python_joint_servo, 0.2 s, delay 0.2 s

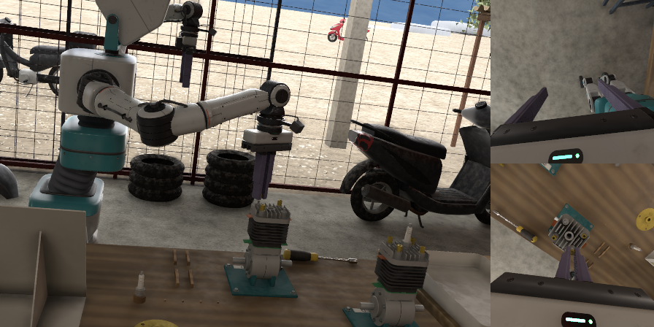R joints 81 63 -63 84 -97 108 -99, 484 -438 236, 0 0 -100, -88 -47 0, 9. L joints -8 128 40 111 -44 99 -139, 324 299 416, 0 0 -100, 0 -100 0, 128. Torso joints 393. Base. Camera 150 -1718 638, 21 95 -24, 97 -18 14
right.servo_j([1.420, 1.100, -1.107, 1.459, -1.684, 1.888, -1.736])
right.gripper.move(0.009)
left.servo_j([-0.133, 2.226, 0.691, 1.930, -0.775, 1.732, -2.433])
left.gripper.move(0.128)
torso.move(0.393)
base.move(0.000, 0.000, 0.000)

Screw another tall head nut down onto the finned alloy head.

right.servo_j([1.404, 1.104, -1.110, 1.464, -1.687, 1.870, -1.735])
right.gripper.move(0.000)
